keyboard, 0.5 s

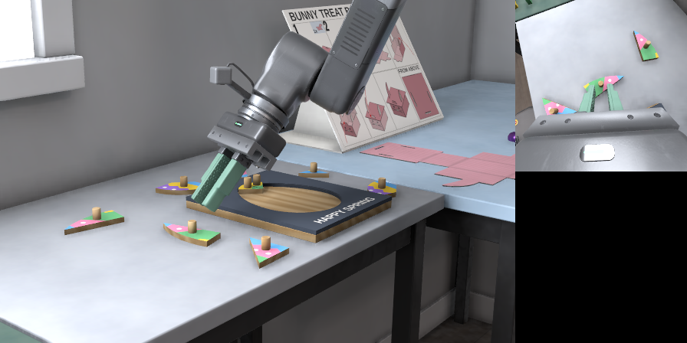R -68 325 1034, -55 77 -34, -52 0 85, 22. Camera 1158, 0 27 96, 100 0 0

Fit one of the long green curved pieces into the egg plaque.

> a16 f23 s11
